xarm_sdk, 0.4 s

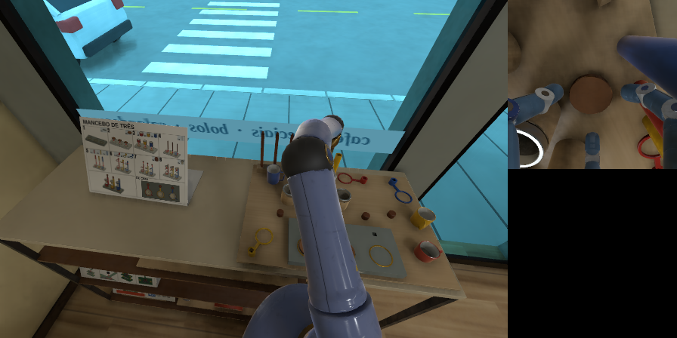R 617 -12 55, 0 -1 -100, 59 -81 0, 70, tips 0 -44 147, 37 21 146, -37 22 147. Base. Camera 21 161 699, 69 9 -72, 12 -99 0
arm.set_servo_cartesian([617.3, -12.3, 55.1, 179.7, 0.2, 36.0])
arm.set_gripper_position(421)
arm.move_thumb(0.0, -43.7, 146.5)
arm.move_index(37.3, 21.5, 146.5)
arm.move_middle(-37.1, 21.5, 146.7)
base.move(0.0, 0.0, 0.0)

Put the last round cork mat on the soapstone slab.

arm.set_servo_cartesian([617.6, -12.3, 51.3, 179.7, 0.1, 36.1])
arm.set_gripper_position(423)
arm.move_thumb(0.0, -43.9, 146.6)
arm.move_index(37.6, 21.6, 146.5)
arm.move_middle(-36.8, 21.9, 146.7)
base.move(0.2, 0.2, 0.0)
